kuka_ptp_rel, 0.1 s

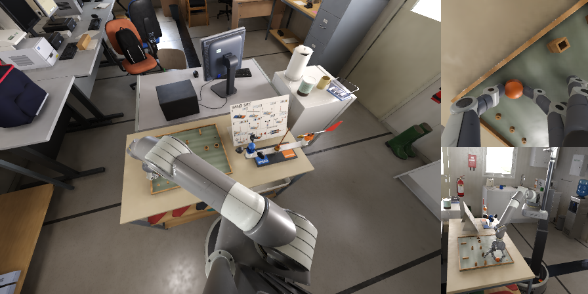R joints -75 69 -5 65 -9 53 64, 272 652 33, 1 0 -100, 99 -16 1, 34, tips 0 -31 176, 30 108 170, 0 26 178, -30 108 170. Torso joints 869. Base. Camera 7 175 924, 52 14 -85, 25 -97 0

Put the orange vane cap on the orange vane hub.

PTP_REL {A1 0.01, A2 -1.05, A3 -0.04, A4 0.79, A5 -0.10, A6 0.31, A7 -0.18}
GRIP(19.2)
SET_ring({ring_x 0.0, ring_y -2.8, ring_z 1.5})
